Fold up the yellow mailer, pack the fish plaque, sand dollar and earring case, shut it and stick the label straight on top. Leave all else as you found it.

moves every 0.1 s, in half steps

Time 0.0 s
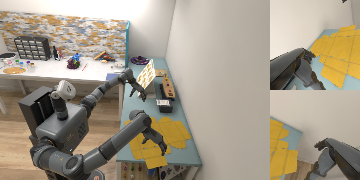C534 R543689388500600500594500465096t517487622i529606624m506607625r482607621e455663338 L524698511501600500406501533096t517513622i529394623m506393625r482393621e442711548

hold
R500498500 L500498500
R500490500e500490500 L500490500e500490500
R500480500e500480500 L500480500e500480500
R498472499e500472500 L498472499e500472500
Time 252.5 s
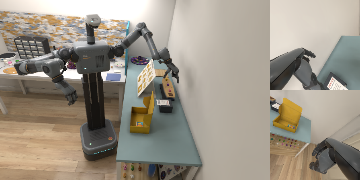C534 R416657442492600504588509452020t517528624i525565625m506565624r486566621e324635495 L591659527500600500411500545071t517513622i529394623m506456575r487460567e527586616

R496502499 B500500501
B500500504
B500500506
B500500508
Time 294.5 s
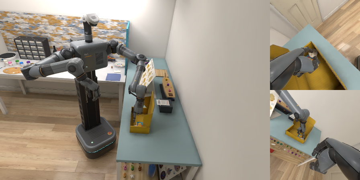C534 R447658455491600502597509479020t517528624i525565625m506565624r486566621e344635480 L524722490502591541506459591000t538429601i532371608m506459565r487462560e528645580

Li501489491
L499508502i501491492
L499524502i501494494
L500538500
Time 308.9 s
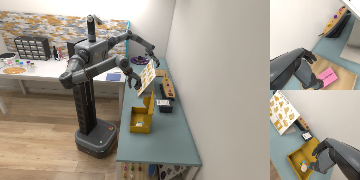C534 R512658489492600498595509528020t517528624i525565625m506565624r486566621e410635462 L583718708500600500412500547066t517494623i527412625m506412625r484412621e495623694

hold
hold
L494538500500496500500e499524504
L489576501498494499500e503550503
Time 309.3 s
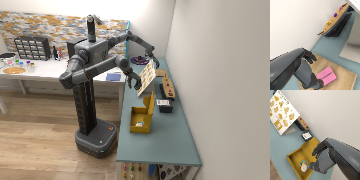C534 R512658489492600498595509529020t517528624i525565625m506565624r486566621e410635462 L583721708500600500411500546066t517494623i527412625m506412625r484412621e495624695

L489586504e503562500
L497574503e502558494
L499558502500498500500e502552494
L500538500e498538496
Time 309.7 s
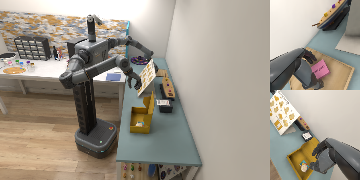C534 R512658489492600498595509529020t517528624i525565625m506565624r486566621e410635462 L582737708500600499410501544066t517494623i527412625m506412625r484412621e496638694

L497518500
L497506500501500498500
L500500500
hold
hold
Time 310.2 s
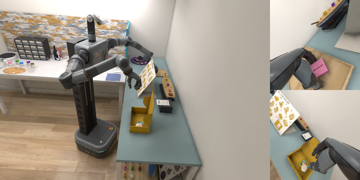C534 R512658489492600498595509529020t517528624i525565625m506565624r486566621e410634462 L582740709501600500410501544066t517494623i527412625m506412625r484412621e496640694

hold
L500498497
hold
hold
L500500500
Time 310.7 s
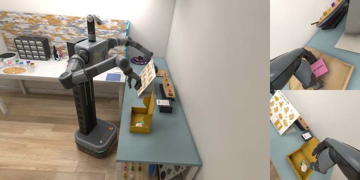C534 R512658489492600498595509529020t517528624i525565625m506565624r486566621e410634462 L582740708501600500410501544066t517494623i527412625m506412625r484412621e496640694

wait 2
Lt500494500i500505500m500505500r500505500
hold
Lt500494500i500505500m500505500r500505500
Lt500495500i500505500m500505500r500505500
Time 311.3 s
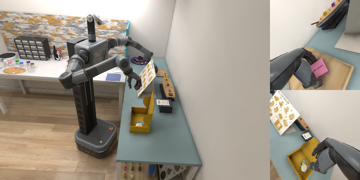C534 R512658489492600498595509529020t517528624i525565625m506565624r486566621e410634462 L582740708501600500410501544057t517489623i527417625m506416625r484416621e496640694

Lt500496500i500505500m500505500r500505500
Lt500496500i500505500m500505500r500505500
L500500500t500501500i500505500m500505500r500501500
Lt500497500i500501500m500500499
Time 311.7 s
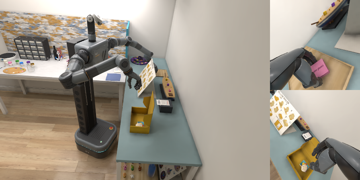C534 R512658489492600498595509528020t517528624i525565625m506565624r486566621e410634462 L582740708501600500410501544049t517488623i526422625m506422625r485421621e496640694

Lt500490500i500502500m500500499r500501500
Lt501484498i500504499m500501499r500502500
Lt501486498i500506499m500503500
Lt501487498i499508499m500505500
hold
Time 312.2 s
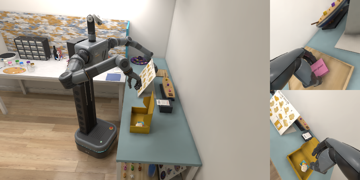C534 R512658489492600498595509529020t517528624i525565625m506565624r486566621e410634462 L582740708501600500410501544047t517485623i526422625m506421625r484420621e496640694

hold
L500490500
L500470500
L500452500e483468517
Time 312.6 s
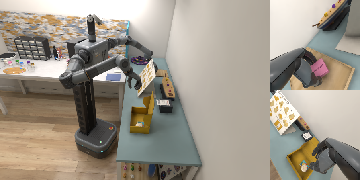C534 R512658489491600498595509529020t517528624i525565625m506565624r486566621e410634462 L582737708501600500410501544047t517485623i526422625m506421625r485420621e495638694

L498444499e474464520
L498438499e480460517
L500428500e477452511
L500440500e488460508
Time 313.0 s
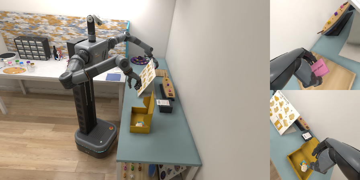C534 R512658489492600498595509529020t517528624i525565625m506565624r486566621e410635462 L582723708501600500410501544047t517485623i526422625m506421625r485420621e490628698

L500472500e495484503
L501494498e500496500
Le500502500
hold
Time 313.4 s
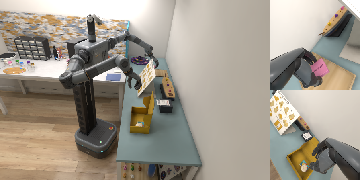C534 R512658489492600498595509529020t517528624i525565625m506565624r486566621e410634462 L582719708501600500410501544047t517485623i526422625m506421625r485420621e489626698

hold
L506450500500490500500
L510406501502480501500
L510388501502476501500
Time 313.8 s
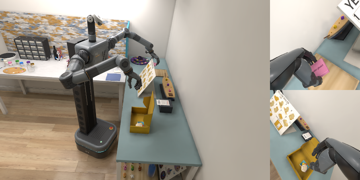C534 R513658489491600498595509528020t517528624i525565625m506565624r486566621e410635462 L583710709501600500407501537047t517485623i526422625m506421625r485421621e487619699

L510390498499474502500
L513390501500474500500
L514392499502476501500
L514392496500476503500
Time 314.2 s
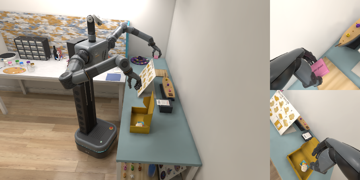C534 R512658489491600498595509528020t517528624i525565625m506565624r486566621e410635462 L586682708500600500401500516047t517485623i526422625m506421625r485421621e480606698

L512396489499476502500
L512416460500482500500
L509440426500490500500
L509460404500496500500
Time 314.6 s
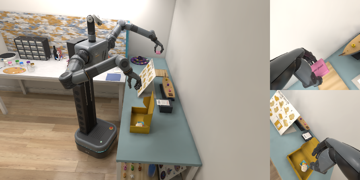C534 R512658489492600498595509529020t517528624i525565625m506565624r486566621e411635462 L588667700500600500400500505047t517485623i526422625m506421625r485421621e477599696

L509474396
L509482393
L507482392
L504482392
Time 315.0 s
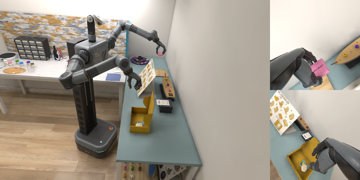C534 R512658489492600498595509528020t517528624i525565625m506565624r486566621e410635462 L590661673500600500400500505047t517485623i526422625m506421625r485421621e478599696

L500484394497498500500
L489490394496492499500
L480496395496488499500
L475500395493488499500
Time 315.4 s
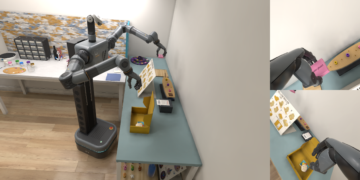C534 R512658489492600498595509528020t517528624i525565625m506565624r486566621e410635462 L587659650501600497400501498047t517485623i526422625m506421625r485421621e482605697

L472502396493488499500
L472502396493486499500e542558497
L473502397493486499500
L475502395493488499500
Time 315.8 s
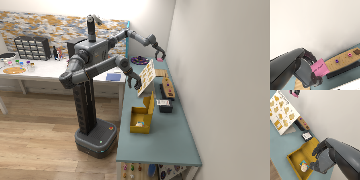C534 R512658489492600498595509529020t517528624i525565625m506565624r486566621e410635462 L581659626503600492401502488047t517485623i526422625m506421625r485421621e491617696

L473502394493488499500
L472502396493486499500
L472502396493486499500
L472502396493488499500
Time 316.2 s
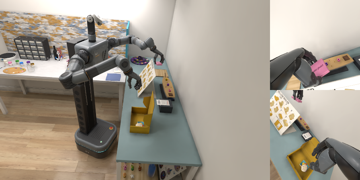C534 R512658489492600498595509528020t517528624i525565625m506565624r486566621e410635462 L574659603505599487403502477047t517485623i526422625m506421625r485421621e505632686

L472502396493488499500
L472502396493486499500e556528418
L473502394493486499500
L473502394493488499500
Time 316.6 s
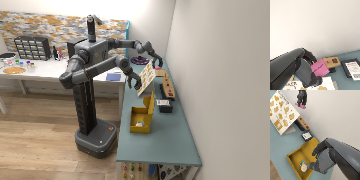C534 R512658489491600497595509528020t517528624i525565625m506565624r486566621e410635462 L569660582507598482405501468047t517485623i526422625m506421625r485421621e517639668

L472502396493488499500t500487498r500503499
L472502396493486499500e532496403
L474502403493488499500e526468416
L483500440496494499500e514472451
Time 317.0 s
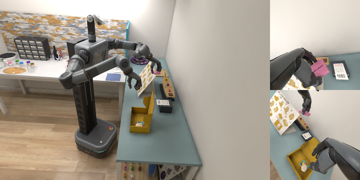C534 R512658489491600498595509528020t517528624i525565625m506565624r486566621e410635462 L562660557510597478409500459047t517485623i526422625m506421625r485421621e524638647

Le503490487
L497500503
L500500506
hold
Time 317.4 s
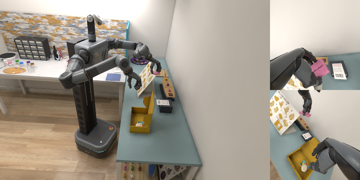C534 R512658489492600498595509529020t517528624i525565625m506565624r486566621e410634462 L562660557510597478409500459047t517485623i526422625m506421625r485421621e525637646

hold
B500500496
B499500486
L499498502500498500500 B498500471
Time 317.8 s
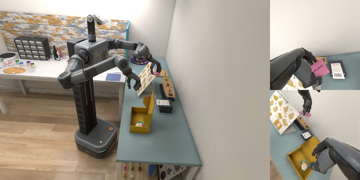C534 R510658487491600498596509526020t517528624i525565625m506565624r486566621e408634462 L561660553509597477408500461047t517485623i526422625m506421625r485421621e525637644

R496498499 L497498497 B497500456
B496500444
B496500435
R495500496 L497498497 B495500430
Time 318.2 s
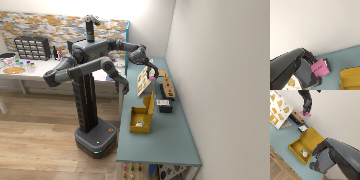C534 R487658471491600499599509509020t517528624i525565625m506565624r486566621e386634465 L550660528506597476403500477047t517485623i526422625m506421625r485421621e530637626

B495500428
L500500503500502500500 B495500429
B496500433
B496500440
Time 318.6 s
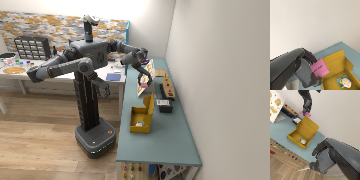C534 R462657460491600501599509490020t517528624i525565625m506565624r486566621e357634474 L533660504501597476400500496047t517485623i526422625m506421625r485421621e533637600

B496500451
R503500503 B497500464
L502498504 B499500478
hold
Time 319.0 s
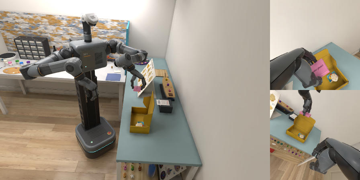C534 R444657456492600502597508478020t517528624i525565625m506565624r486566621e342634482 L520660490498597476400500508047t517485623i526422625m506421625r485421621e531637586

R507500501 L507502504500498500500
L506502502
hold
hold
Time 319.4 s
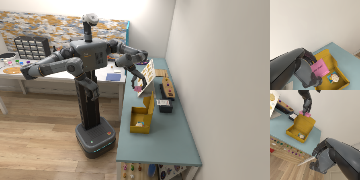C534 R445658456491600502597509479020t517528624i525565625m506565624r486566621e343634482 L522660491498597476400500507047t517485623i526422625m506421625r485421621e532637586

hold
hold
hold
L502508501
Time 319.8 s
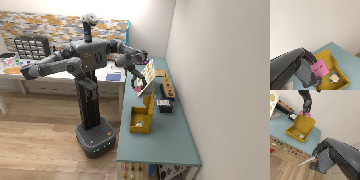C534 R445658456491600502597509479020t517528624i525565625m506565624r486566621e343634482 L521660491498597476400500507047t517485623i526422625m506421625r485421621e532637587

L503544505506500500500
L506584511511500499500
L508602512514500499500
L509604514514500499500e496530507
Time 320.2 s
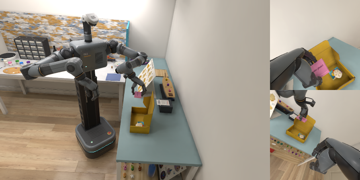C534 R445658456491600502597509479020t517528624i525565625m506565624r486566621e343634482 L523678494499599484400500507047t517485623i526422625m506421625r485421621e531643588

L508604515513500501500e496528507
L507602514513500501500e493530502
L507602514514500499500e490534499
L509602514513498498500e489534498
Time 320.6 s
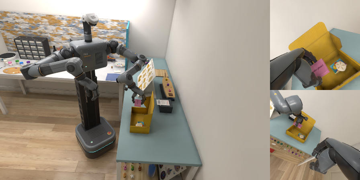C534 R445658456491600502597509479020t517528624i525565625m506565624r486566621e343634482 L525701497500600495400500507047t517485623i526422625m506421625r485421621e530650588

L512604511511498499500e487534497
L517602507508500499500e487532497
L523602504e486532498
L527600502e484534500
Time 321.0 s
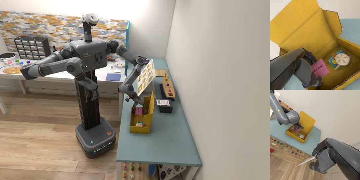C534 R445657456491600502597509479020t517528624i525565625m506565624r486566621e343634482 L529724498500600500400500507047t517485623i526422625m506421625r485421621e526657587

L521592500e483534495
L513582501e483530493
L506560500
L500538500
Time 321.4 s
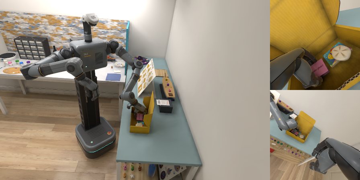C534 R445658456491600502597509479020t517528624i525565625m506565624r486566621e343634482 L532740498500600500400500507047t517485623i526422625m506421625r485421621e523663586

L500518500
hold
hold
hold
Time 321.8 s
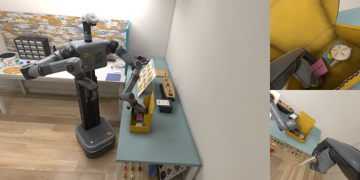C534 R445657456492600502597509479020t517528624i525565625m506565624r486566621e343634482 L532741498501600500400501507047t517486623i526423624m506422624r485421620e522664586

R515536510 L499504502t501490499i500505499m500503499r500501500
R526570522 L499500502t500496500i500502500m500501500
R530584526 L500494500t500501500i500499500m500499500r500499500
R530582526 L500482500t500501500i500499500m500499500r500499500
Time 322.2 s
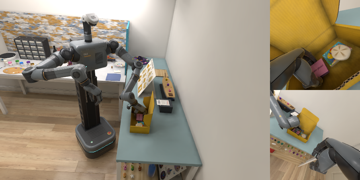C534 R450672460491600502597509479020t517528624i525565625m506565624r486566621e344640481 L532740498500600500400500507050t517487623i526421624m506421625r484420621e522664586

R529582528 L497444500t500501500i500498500m500498500r500498500
R526576528 L492410501t500502500i500498500m500497500r500497500e522464508
R515546519 L480396501t500505500i501494500m500495500r499494500e523458507
L469398502500504500500t500509500i501491500m500491500r499491500e519464506
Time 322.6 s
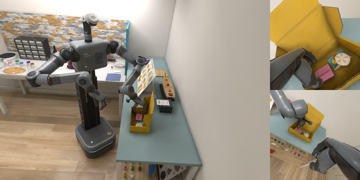C534 R455685465491600502597509479020t517528624i525565625m506565624r486566621e347647482 L529721498500600499400500507058t517491623i527417625m506416625r484415621e526658588

R498502499 L459404504500516497500t500507500i501492500e518466510
R498500499 L454412504500528494500e518466516
L455426506498532493500e517468517
L459440507497534495500
